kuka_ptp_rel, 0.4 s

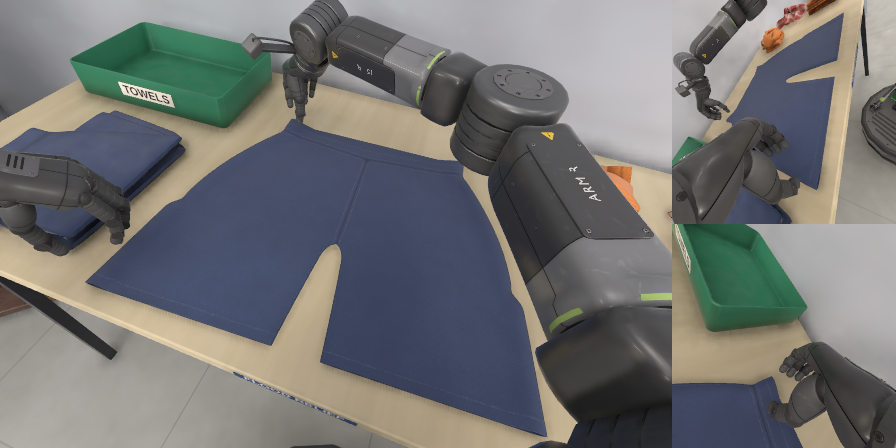R joints 102 28 -93 50 -109 58 -144, 756 -261 53, 0 0 -100, 99 -13 0, 46, tips 15 17 124, 21 77 125, 4 78 125, -12 78 122, -28 80 109. L joints 94 43 -74 93 110 -74 -42, 509 116 86, 0 0 -100, 1 100 0, 45, tips 15 -17 124, 21 -77 125, 4 -77 125, -12 -78 122, -28 -80 109. Torso joints 173. Base. Head -26 41. Camera 159 -37 447, 55 -33 -77, -43 -90 8

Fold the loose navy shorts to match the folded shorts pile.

R: PTP_REL {A1 -1.02, A2 1.25, A3 -0.73, A4 3.25, A5 -1.58, A6 -0.78, A7 2.90}
R: GRIP(45.6)
L: PTP_REL {A1 -3.45, A2 0.35, A3 -0.62, A4 0.28, A5 -1.99, A6 2.43, A7 -1.72}
L: GRIP(45.6)
